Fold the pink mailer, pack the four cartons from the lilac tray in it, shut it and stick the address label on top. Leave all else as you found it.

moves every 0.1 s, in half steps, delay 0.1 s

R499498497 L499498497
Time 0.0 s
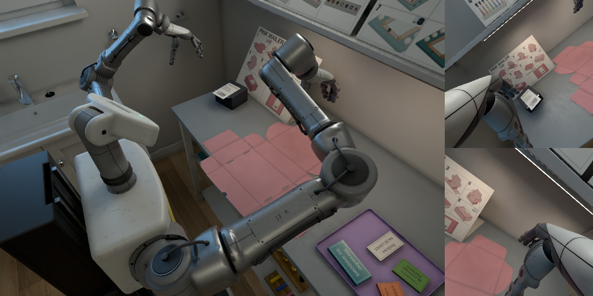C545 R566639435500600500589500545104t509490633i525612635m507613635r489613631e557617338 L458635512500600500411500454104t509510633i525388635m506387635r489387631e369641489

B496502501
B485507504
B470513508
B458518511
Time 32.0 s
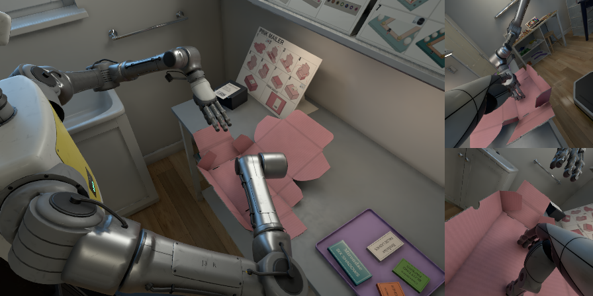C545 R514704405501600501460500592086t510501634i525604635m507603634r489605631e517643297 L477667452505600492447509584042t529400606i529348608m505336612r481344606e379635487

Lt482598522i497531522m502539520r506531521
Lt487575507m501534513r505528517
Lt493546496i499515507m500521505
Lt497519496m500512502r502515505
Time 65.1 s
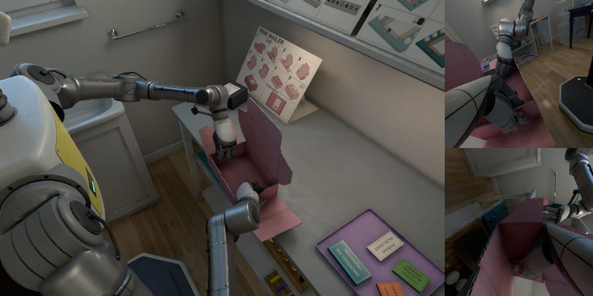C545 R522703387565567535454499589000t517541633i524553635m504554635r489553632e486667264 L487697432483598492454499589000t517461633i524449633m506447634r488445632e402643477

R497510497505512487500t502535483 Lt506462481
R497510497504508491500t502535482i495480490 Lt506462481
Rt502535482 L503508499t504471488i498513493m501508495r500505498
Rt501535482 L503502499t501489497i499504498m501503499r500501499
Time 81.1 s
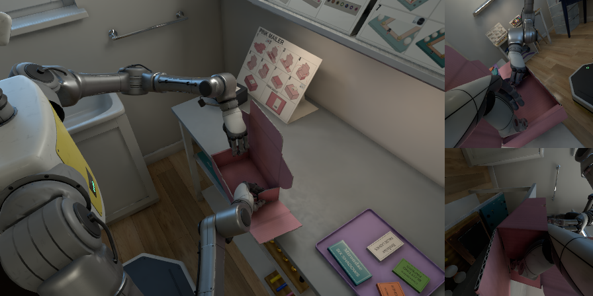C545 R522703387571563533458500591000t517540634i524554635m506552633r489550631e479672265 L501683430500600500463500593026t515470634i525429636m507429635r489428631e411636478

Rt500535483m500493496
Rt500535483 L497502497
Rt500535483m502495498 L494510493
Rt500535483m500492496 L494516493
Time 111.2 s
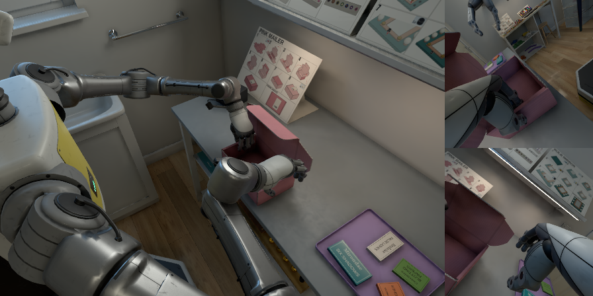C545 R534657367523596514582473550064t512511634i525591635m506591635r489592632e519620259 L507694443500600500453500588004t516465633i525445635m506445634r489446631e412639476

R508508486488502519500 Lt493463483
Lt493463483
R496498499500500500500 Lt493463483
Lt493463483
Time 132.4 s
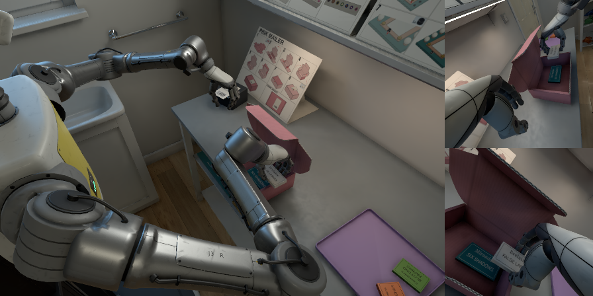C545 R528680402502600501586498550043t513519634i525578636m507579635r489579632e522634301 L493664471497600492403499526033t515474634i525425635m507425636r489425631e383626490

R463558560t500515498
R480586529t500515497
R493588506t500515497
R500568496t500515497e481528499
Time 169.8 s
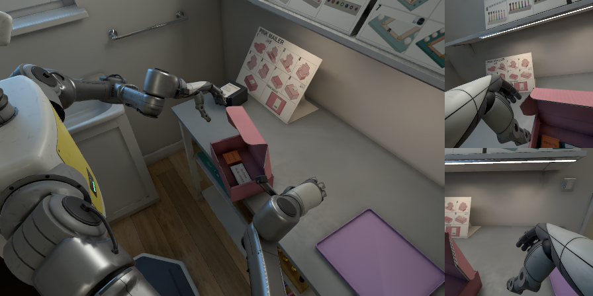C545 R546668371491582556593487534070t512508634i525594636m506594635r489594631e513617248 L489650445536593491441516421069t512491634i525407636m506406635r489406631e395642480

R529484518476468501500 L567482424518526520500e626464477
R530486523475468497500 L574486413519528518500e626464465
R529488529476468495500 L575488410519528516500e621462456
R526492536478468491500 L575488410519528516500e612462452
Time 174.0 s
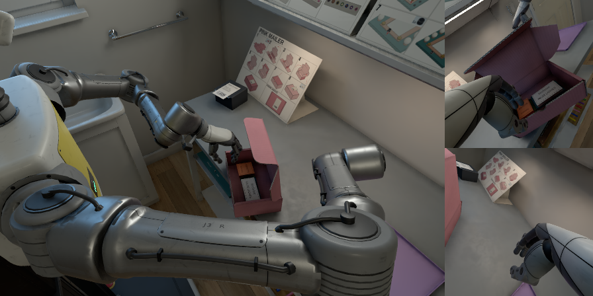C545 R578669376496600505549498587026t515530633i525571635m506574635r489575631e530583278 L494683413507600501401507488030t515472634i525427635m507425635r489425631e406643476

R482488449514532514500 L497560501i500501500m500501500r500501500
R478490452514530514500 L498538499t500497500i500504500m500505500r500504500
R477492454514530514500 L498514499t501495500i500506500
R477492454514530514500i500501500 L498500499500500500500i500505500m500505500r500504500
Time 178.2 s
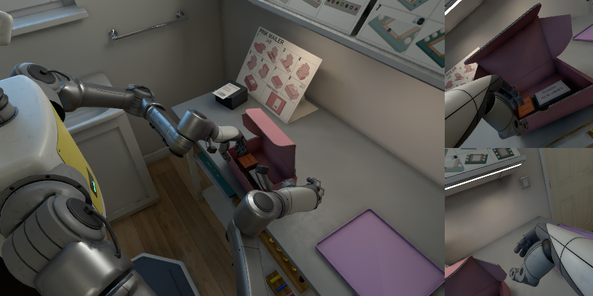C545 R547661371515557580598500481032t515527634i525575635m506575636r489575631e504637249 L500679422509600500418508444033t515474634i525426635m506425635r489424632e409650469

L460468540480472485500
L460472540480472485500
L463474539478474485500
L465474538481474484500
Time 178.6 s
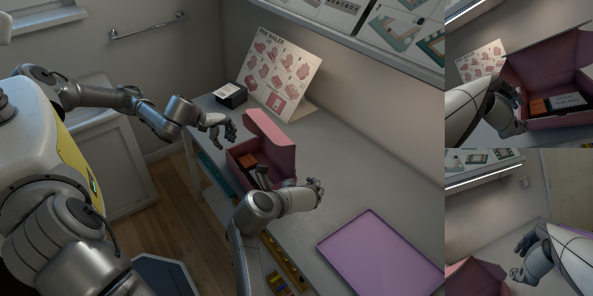C545 R547660371516558580598500481032t515527634i525575635m506575636r489575631e504637249 L492672430521597488431506428033t515474634i525426635m506425635r489424632e396654471

L465474538481474484500
L472478536483472483500e452512502
L480480533484472481500
L490484530487474478500
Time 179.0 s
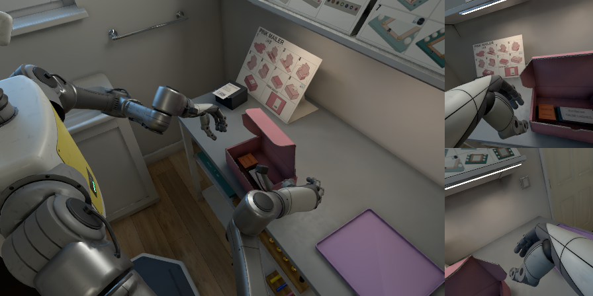C545 R546660371516558580598500481032t515527634i525575635m506575636r489575631e504637249 L487667438537591480447503415033t515474634i525426635m506425635r489424632e385657471

L497486529490474477500
L502490527491474475500
L506492524493474474500
L506492524493474474500
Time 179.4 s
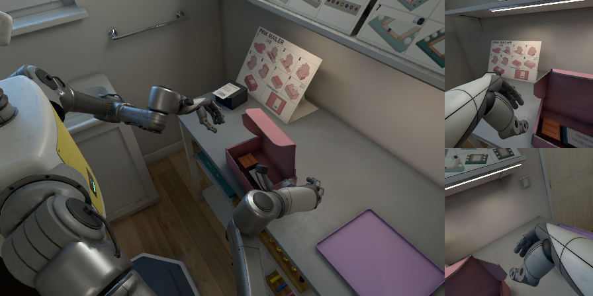C545 R547660371516558580598500481032t515527634i525575635m506575636r489575631e504637249 L488664444555581482465503406033t515474634i525426635m506425635r489424632e379662467

L507492525493474474500e488526471
L507494525493474474500e492526471
L508492523493472474500e496528468
L508492523493472474500
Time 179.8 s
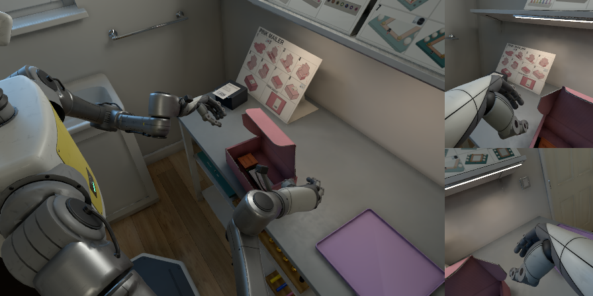C545 R546660371516558580598500481032t515527634i525575635m506575636r489575631e504637249 L490662450572569490484503401033t515474634i525426635m506425635r489424632e377668460

L509492521493476475500
L504496512496484483500
L500498504
hold
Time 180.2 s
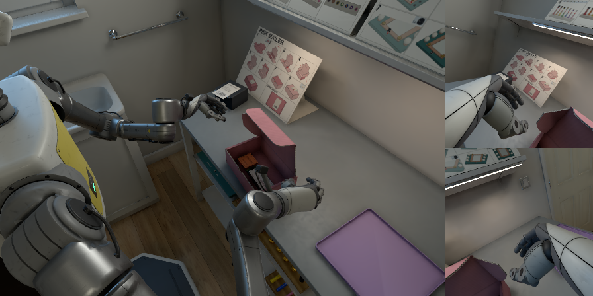C545 R547660371516558580598500481032t515527634i525575635m506575636r489575631e504637249 L492661454582558499498500400033t515474634i525426635m506425635r489424632e377672455

hold
hold
Re483534506
Re461568512
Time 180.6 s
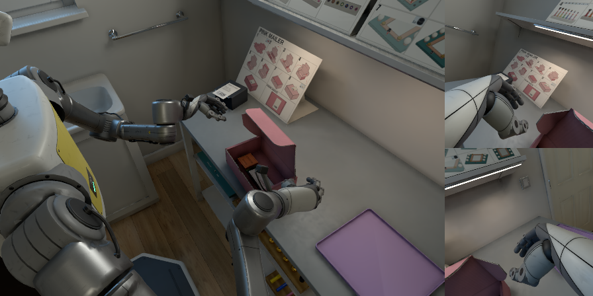C545 R547660371516557580598500481032t515527634i525575635m506575636r489575631e503639249 L492661454582558499498500400033t515474634i525426635m506425635r489424632e377672455

Re447584520
Re444584527
Re443584535
Re441582541
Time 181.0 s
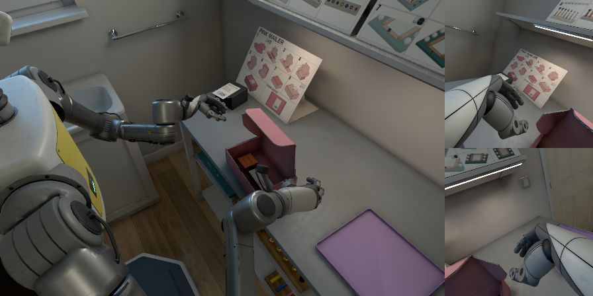C545 R546660371515558580598500482032t515527634i525575635m506575636r489575631e492656253 L492661453582558499498500400033t515474634i525426635m506425635r489424632e377672455

Re457556532
hold
hold
hold
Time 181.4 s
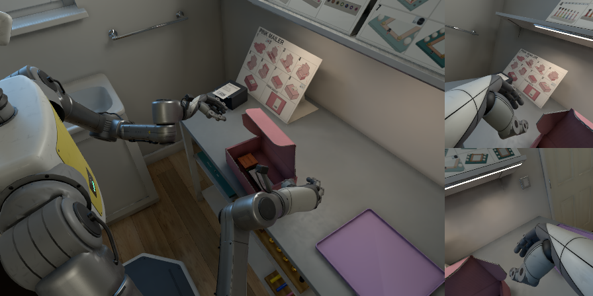C545 R546660371515558580598500481032t515527634i525575635m506575636r489575631e486663257 L492661454582558499498500400033t515474634i525426635m506425635r489424632e377672455

R488498513501514498500 L538496492501510496500
R480496524503528497500 L575492485503518493500e549486513
R476494533504534495500 L584490489502516494500
R480494539502532494500 L569490495501508496500
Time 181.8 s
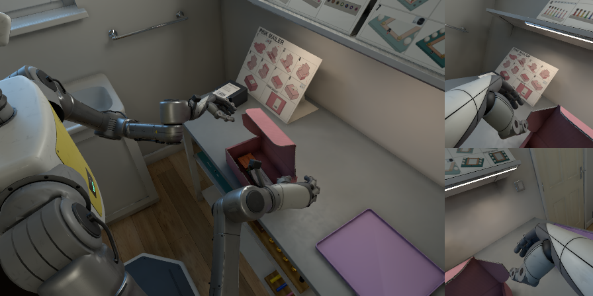C545 R544660375529556578594498466033t515527634i525575635m506575636r489575631e482671269 L505660451583555492490502401033t515474634i525426635m506425635r489424632e385670457

R491494550501520496500 L538492496501504498500
R503492557t500501500i500498500m500498500r500498500e518506572 L515494495i500501500m500502500r500502500
R508492551t501504500i500495500m500494500r500495500e524496553 L512496496t501496501i500505500m500505500r500506500
R506494539e518496542 L524496494m500505500
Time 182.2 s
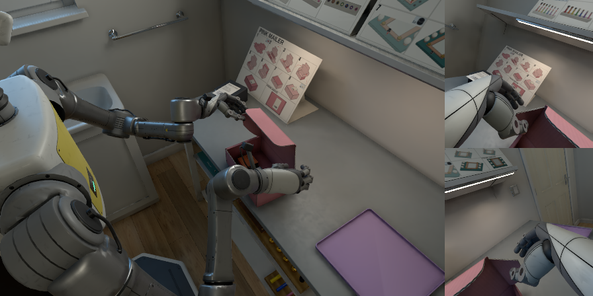C545 R545659386536555575591497458029t515528634i525573635m506573636r489573631e484674284 L511659451583555491488502401030t515473634i525427635m506427636r489426632e391669456

R506496533t501504501i500495500m500494500r500495500e512498535 L529494492t501496500i500505500m500505500r500506500
R506496528t500503501i500495500m500494500r500495500e511498530 L529494492t501495500i500505500m500505500r500506500
R502496516t501503500i500495500m500494500r500495500e508498518 L517496496t501495500i500505500m500505500r500506500
R498498506t501506500i500495500m500494500r500495500e503498508 Li500505500m500505500r500506500
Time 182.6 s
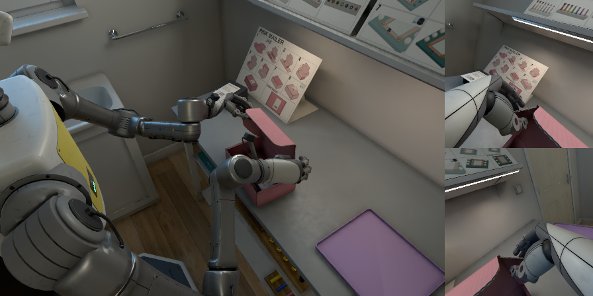C545 R546659391536555575591497458018t515532635i525567636m506565636r489567631e486674290 L517659450583555491488502401018t516467634i525434635m506433636r489434632e396669455

Rt501506500i500495500m500495500r500495500 Lt501495500i500505500m500505500r500505500
Ri500495500r500501500 Lt501495500i500505500m500505500
Rt500503500i500498500r500499500 Lt501495500i500503500
R498498499500502500500t501508498i500496499m500497499r500498499 L499500497500498500500t500496499i499502499m500502499
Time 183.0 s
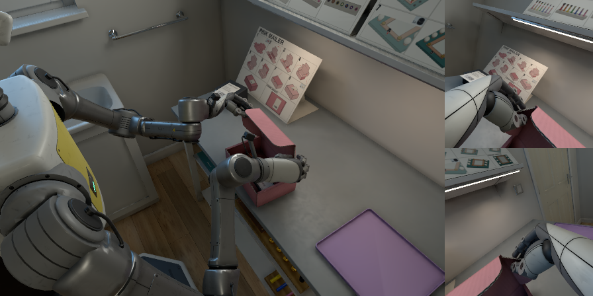C545 R546659391536555575591497458007t516538635i525561636m506561636r489565631e486674290 L517659450583555491488502401006t517462634i525439635m506439636r489439632e396668455

R494498504500508500500t501514495i499493497m500495498r500498499 L496500494500494500500t501488496i499507498m500504498
R487500510500514500500t500501500i500499500m500500499r500497500 L495498491500490500500t500499500i500500501m501500500
R485500516503518499500 L493498491500486500500i500498500r500501499
R484500519503518499500i501503501r500497500 L494498489501486498500t500496499i499502499m500502499r500505500
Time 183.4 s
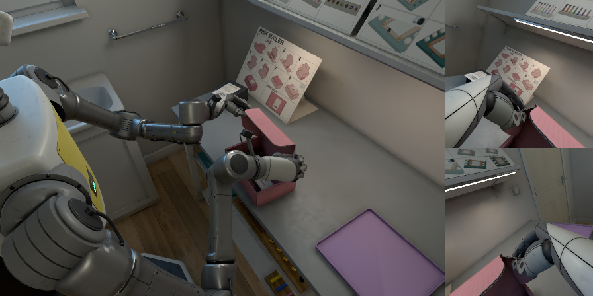C545 R544659393543554572587497451003t517541634i525560635m506561635r489562631e483676296 L516659449584555497495502400003t517459634i525440636m507440635r489439632e398670452

R485500520500516500500r500497500 L496500490501486498500t501489496i499506497m499503498e518506481
R485500522500514500500 L496500490500486500500t500501500i501500500m499500500r500499500e520504482
R488500523502510501500m500499500 L498500488498486499500t499503501i501499501r500497499e522506477
R488498523503506499500i500499500 L499500487499486497500m500499501r499496499e523506475
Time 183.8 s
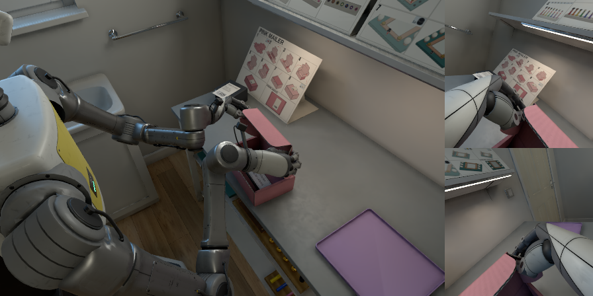C545 R542659397550554568581498442005t517541634i525561635m506561635r489561632e481677305 L515659447584554505505502400003t517458634i525439636m506440635r489440631e402672447

R490500524 L500500483501486498500r500498500
R493500523i499498500m500498500r500498499 L502500484500486500500
R495500517 L503500486500492500500i499505498r500501500
Ri499496499m500497499 Lt500499500i498508497
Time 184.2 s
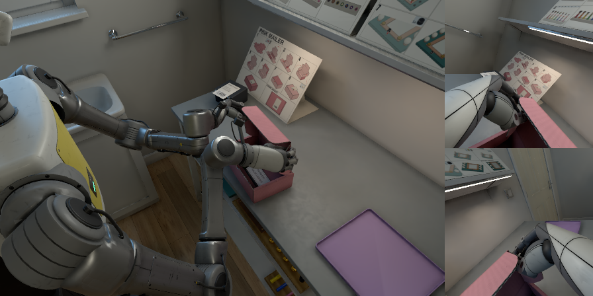C545 R542659401551553567581497441007t517540634i525564637m507562636r489560632e480677309 L515659445583553513514502401008t517460635i526432638m506439636r489438631e406673443

Li498511497
Ri499494498m500496499r499499499 Li498513497
Rt500498500i499496498m500498499r499501499 L499498497i498514496
R501498498500496500500t499495500i499499498m500502499r499505499e511494494 L497498503500510500500i498515495
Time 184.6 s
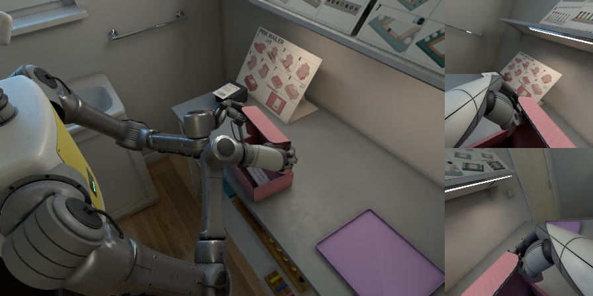C545 R542659401551553567580497441006t517540634i525563636m507562636r488560631e480677309 L515659445583553513515502401009t517461635i526433638m506439636r488439631e406673442

R506496491499494502500t499494500i499502498m500505499r500508499 L493500512499518502500t500499499m500499499r500498500
R509494489497490501500t499495500i500503498m500505499r500506500 L491498518499520502500t500502499i498510495m500495500r500495500
R507494488498486499500i500503499m500504499r501504501 L491498522500518500500t499505499i498504496m500493500r500493500
R507496483500486500500i500502501 L494496526500516500500t499506499i499499497
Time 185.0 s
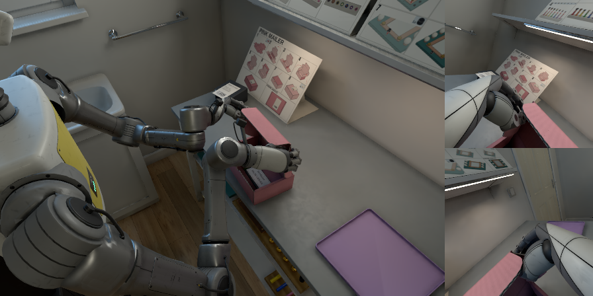C545 R543659400546555570584497446016t516534634i524566634m507567635r488569631e483676304 L514659449584554503503502400008t516463634i524443633m506435635r488435631e400672449

R507498483500486500500m500500501 L496496526500516500500t499504500i500496499e473482541
R507498483499486502500i500501501r500499500 L498494525502518501500t500501500i501493502
R504496484500486500500 L501496524501518503500i501493504
R499498480r500499500 L503496514499512502500i501494503
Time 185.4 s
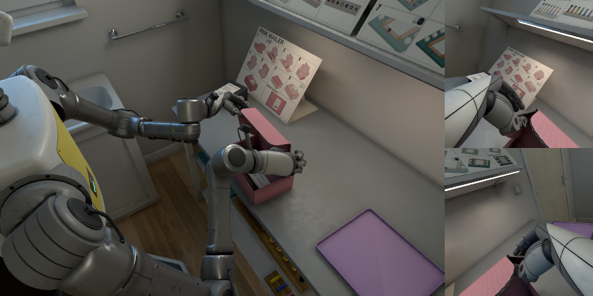C545 R544659397539555574589497455018t516534634i524567635m507568636r489569631e485675297 L514659454583555493490502401017t516467634i524436634m506432635r488432631e394668457

R496498477 L502496505t500499500
R496498483
R497498492
hold
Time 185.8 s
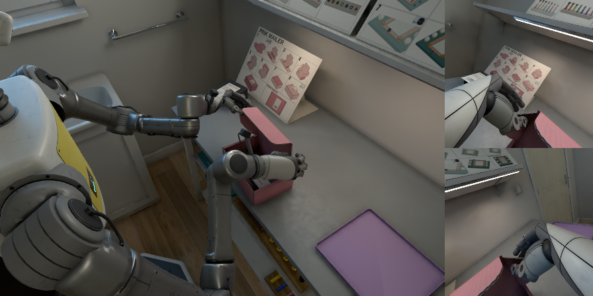C545 R544658394538555574590497456018t516534634i524568635m507567636r489568631e484675294 L515659454583555491488502401018t516467634i525433635m506432635r488432631e394667458

hold
R496500488500496500500e506494481 L492500488501500498500
R494502478501494498500t500502500i501499500m500498500r500498500 L487502480501502496500i500501500m500502500r500501500
R495500481t501505500i501496500m500494500r500495500 L489500480t500501500i500504500m500505500r500505500
Rt501505500i500496500r500495500
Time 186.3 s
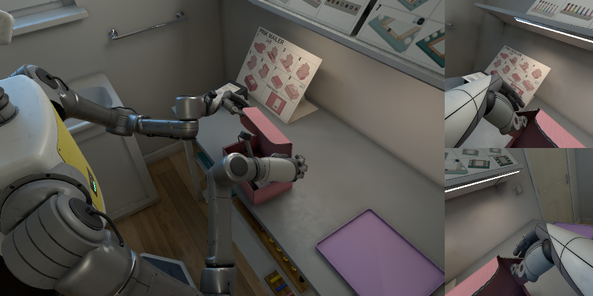C545 R543659391537554575591497458016t516535634i525567635m507566636r489567631e484675289 L513659452584554491487502401017t516466634i525433635m506433635r488432631e392669457

Rt501505500i500495500m500494500r500494500 Li500504500m500505500r500505500
Rt501504500i500495500m500494500r500494500 Li500505500m500505500r500505500
Rt501504500i500495500m500494500r500499500 Lm500505500r500505500
Rt500499500i500495500 Li500505500m500505500r500505500
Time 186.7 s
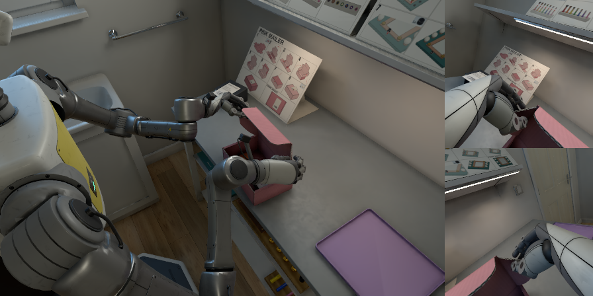C545 R543659391537554576591497458004t517540635i525561635m507559636r489561632e484675289 L513659452584554491487502401012t516467634i525439635m506440636r488439631e392669456

Ri500495500m500499499 Li500505500m500505500r500505500
Rt501509497i499497498m499496497r500498499 Lt500499500m500501499r500504500
Rt503525490i497490495m499492496r500496499 Lt501490498i499504498m500502498r500504500
Rt505537482i496484491m499488494r500495498 Lt502476492i497509495m500505496
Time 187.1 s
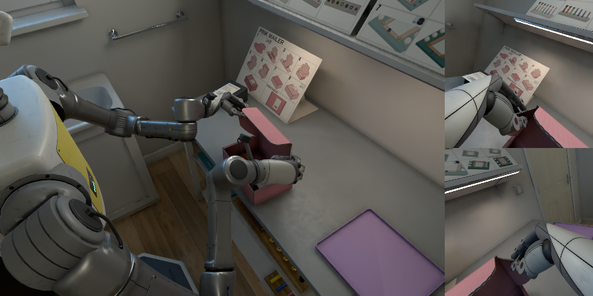C545 R543659391537554576591497458000t517541634i525556635m506558636r489561631e484675289 L513659452584554491487502401007t516467634i525444635m506444635r488444632e392669456

Rt505538480i497482491m499486493r500494498 Lt504464484i496517491m499511495r500500499
Rt504537480 Lt504466483i496518491m499511495r501508496
Rt504537481i499482491 Lt503467484i497518491
Rt504537481m501486493 Lt503467484i496518491m500511495r500507497
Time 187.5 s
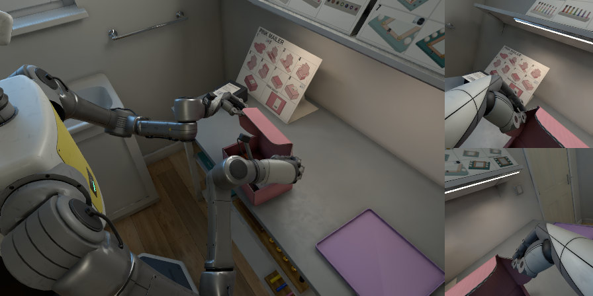C545 R543659391537554576591496459000t517543634i522555634m504557635r488559631e484675289 L513659451584554491487503401000t517460633i525447634m505446634r489445631e392669456

Rt504537480 Lt504466483
Rt504537480 Lt504466483
Rt503537480 Lt503466483
Rt503537480i497483491 Lt503466483m502510494
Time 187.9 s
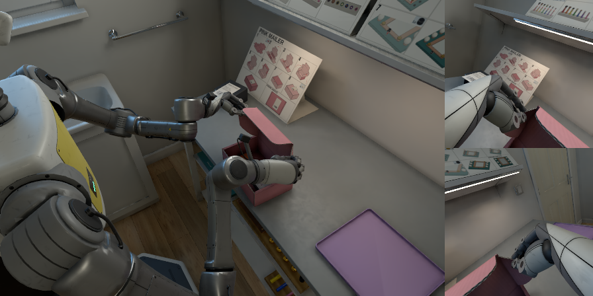C545 R543659391537554575591496459000t517543634i524555634m508557636r488559631e484675289 L513659451584554491487503401000t517460633i524447634m504447634r488446631e392669456

Rt503537480 Lt503466483
Rt503537480 L498500499500498500500t503466483
R495500502502506501500t503537481 L496500494500494500500t503466483
R491502505502512501500t503537481i499482491 L496500490500490500500t503466483
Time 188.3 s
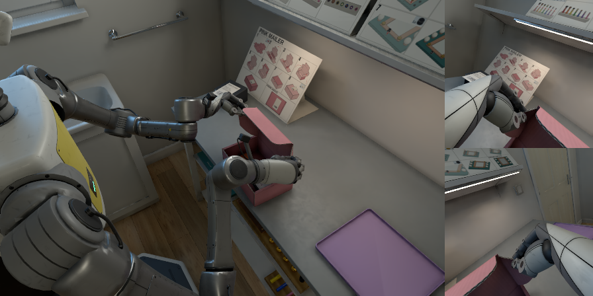C545 R543659391538554575590496457000t517543634i522555634m508557636r488559631e483675290 L513659451584554492489503401000t517460633i524447634m508447634r488446631e393669456

R487502510502514501500t503537481 L494500487498486499500t503466483
R488502514502514501500t503537480 L496500488498486499500t503466483
R489502517502514501500t502536480m498486492 L497500486500486500500t503466483e521508480
R488502519500512500500t502536480 L498500484500488500500t503466483
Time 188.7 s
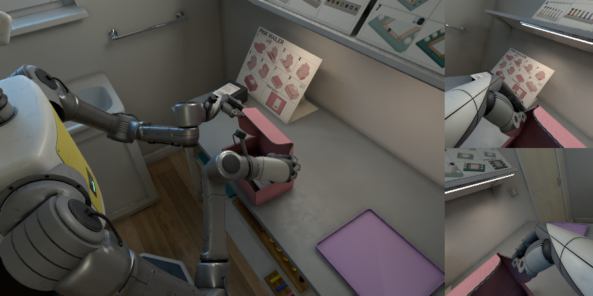C545 R541659393545553571585497448000t517543634i523556634m508556635r488557630e480677297 L512659449584554501499503400000t517460633i524447634m508447634r488447630e396671451

R487502521500510500500t502536480 L500500483500488500500t503466483r501503499
R487502523502508501500t502536481 L501500481500488500500t503466483
R488502523t502536481r500498499e500498528 L502500479499488497500t503466483i496519490
R488502525500502500500t502536481e504496523 L505500476499488497500t503466483m497511494
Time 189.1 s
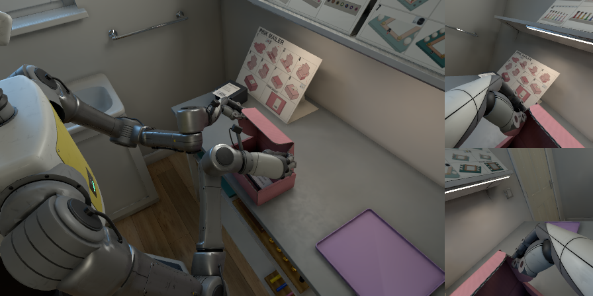C545 R540659396550553568582497442000t517543634i523557635m509557635r489555629e479678303 L512659447584553509509503400000t517460633i524445635m508446634r489449630e400673446

R488502525500502500500t502536481r500499500 L508500475500492500500t503467483i496520489
R488502525t502536481 L510500476500496500500t503467483i496520490
R489502522t502536481i498482491 L507500481t502468483r500502499
Rt505538479i498480490m496487494r500499500 L508500486t502468483
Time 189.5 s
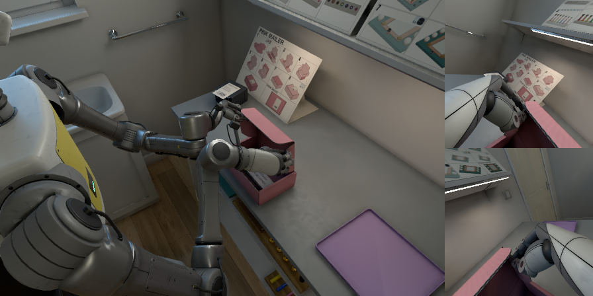C545 R539660398553553566579497439000t517543634i524559635m509558635r489554629e478678307 L512659445584553515516503401000t517459633i524443635m502447634r489452629e404674441

Rt505537480 Lt504467482i497523489m503509495
R490500513501494498500t505537480 Lt504467483
Rt504535480r500499500 Lt504467483
Rt504535480m501486493 L507500488t504467483m501511494
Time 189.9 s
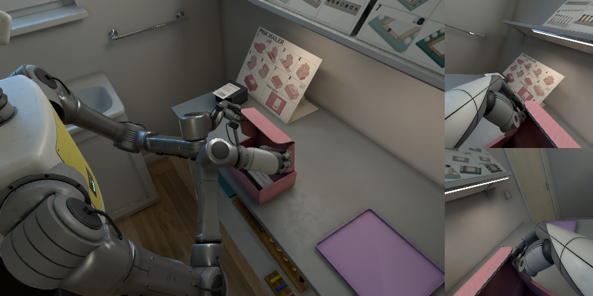C545 R538660399553552567579497439000t518545633i524561636m504558636r489553629e478678307 L512660445584553516517503401000t517459633i523442635m505445635r489452629e404674441

R493502508t503533482i497478490m501487493 L505502487t504469484i498521490
R481510503503494497500t503529485i497480491m501488494 L496510479502506494500t503473487i498519491m500511494r500499501
R468520498506494491500t502526487i498482492m501489494 L484520470504506491500t502475489i498518492m499509496e470512499
R464528494506494490500t501525488i499483493m501489495r500501501 L477526467506506490500t502477490i499516493
